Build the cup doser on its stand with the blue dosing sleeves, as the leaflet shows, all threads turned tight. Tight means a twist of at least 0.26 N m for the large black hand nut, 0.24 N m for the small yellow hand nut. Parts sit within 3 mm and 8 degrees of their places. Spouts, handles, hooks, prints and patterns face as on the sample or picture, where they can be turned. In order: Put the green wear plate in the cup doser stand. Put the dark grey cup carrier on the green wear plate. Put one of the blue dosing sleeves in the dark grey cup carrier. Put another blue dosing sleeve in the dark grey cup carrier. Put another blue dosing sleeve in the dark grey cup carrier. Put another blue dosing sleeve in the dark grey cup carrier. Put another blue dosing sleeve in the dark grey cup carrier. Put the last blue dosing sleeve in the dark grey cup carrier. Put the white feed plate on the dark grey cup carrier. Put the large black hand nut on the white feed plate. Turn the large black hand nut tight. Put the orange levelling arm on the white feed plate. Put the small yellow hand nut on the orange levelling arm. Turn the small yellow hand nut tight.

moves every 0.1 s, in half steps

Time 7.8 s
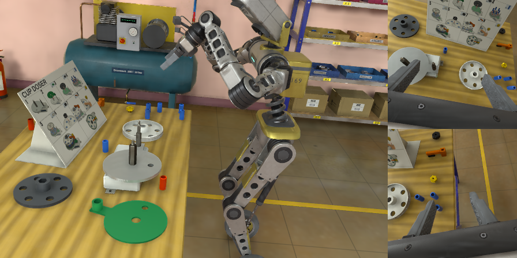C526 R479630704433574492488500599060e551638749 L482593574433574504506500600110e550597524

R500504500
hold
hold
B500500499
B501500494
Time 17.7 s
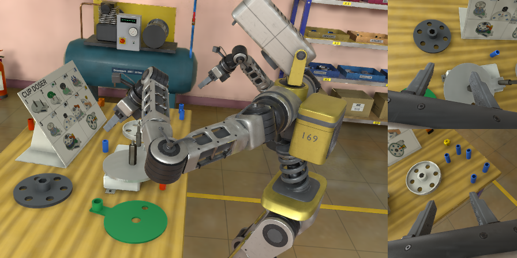C526 R522630631440574529544500590060e607637630 L449628503442579521534500594063e495605425

L484600449497474492500
L485600449498474493500
L485600449498476495500
L485602451498476495500
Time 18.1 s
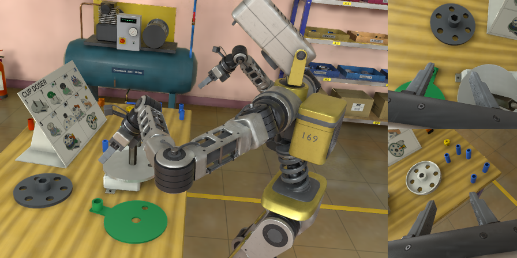C526 R522630631440574529544500590060e607637630 L446649492443582509516500599063e500607419

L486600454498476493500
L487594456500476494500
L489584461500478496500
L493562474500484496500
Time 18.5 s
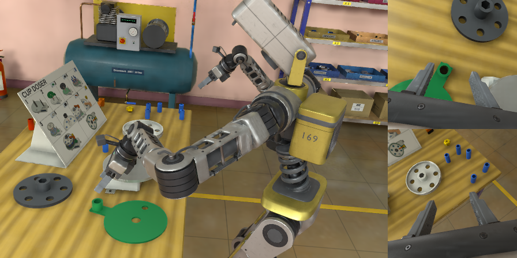C526 R522630631440574529544500590060e607637630 L443668483446584499499500600063e501610418

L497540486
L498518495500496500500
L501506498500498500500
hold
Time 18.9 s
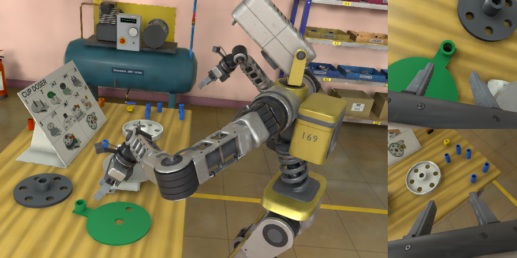C526 R522630631440574529544500590060e607637630 L443672482447585498496500600063e501611419

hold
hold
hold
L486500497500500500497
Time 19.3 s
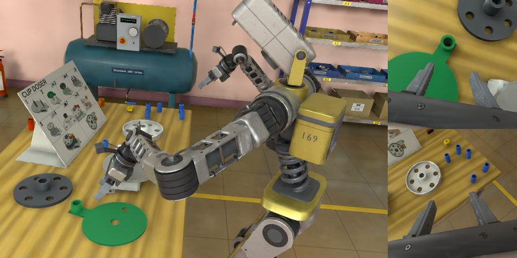C526 R522630631440574529544500590060e607637630 L443672482447585498496500600063e501611419

L471502493500498500490
L448508486500496500500e489500511
L431512479500496500496
L431520478500496500500
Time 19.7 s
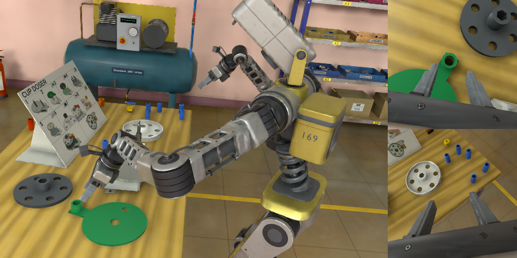C526 R522630631440574529544500590060e607637630 L431674478447585496494500600049e499612421

L448528484
L469536490
L489542496
L498540499
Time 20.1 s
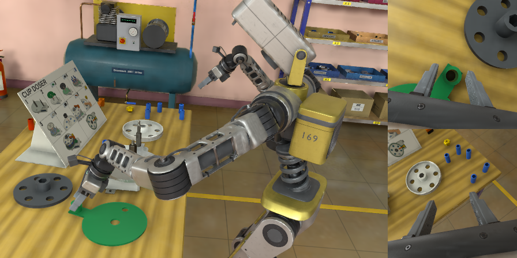C526 R522630631440574529544500590060e607637630 L426682477447585496493500600049e498615424

L502532501
L502516501
L502506501
hold
L500500500500498500460
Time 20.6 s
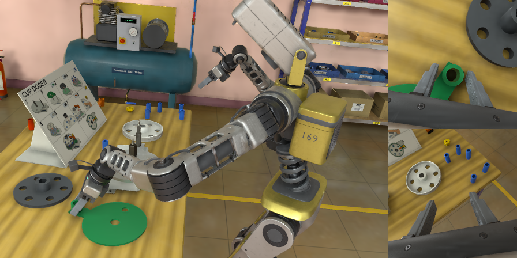C526 R522630631440574529544500590060e607637630 L426685477447585496493500600049e497617425

L500500500500498500460
L500500500500500500460
L500500500500500500490
L500500500500500500490
L500500500500500500490
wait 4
L500486500500502500500
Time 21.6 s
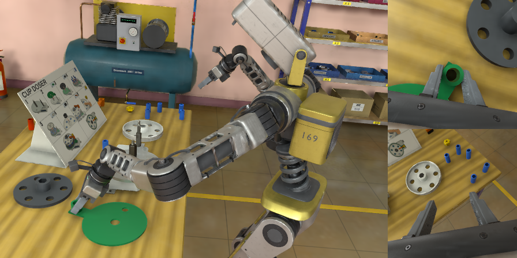C526 R522630631440574529544500590060e607637630 L426685477447585496492500600033e497617425

L499468502500504500500
L503438510500514500500
L509416521499526497500
L517404539499534497500
